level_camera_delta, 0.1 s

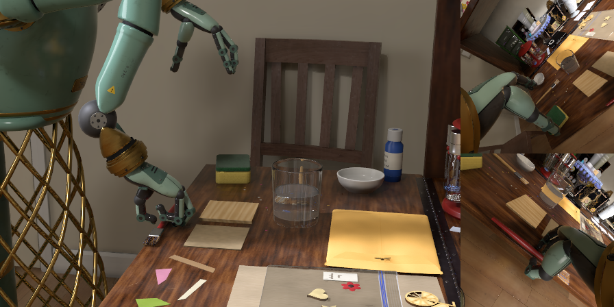R -105 398 1013, -5 98 17, 98 7 -16, 13, tips 14 22 90, 14 58 91, 5 37 63. L -48 175 1194, 0 100 0, -98 0 18, 81, tips 13 10 103, 18 -89 104, 3 -89 105. Camera 397, 0 27 96, 100 0 0

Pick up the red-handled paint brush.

R501501500500500500493t500505500i500495500m500500500 L500500500500500500500
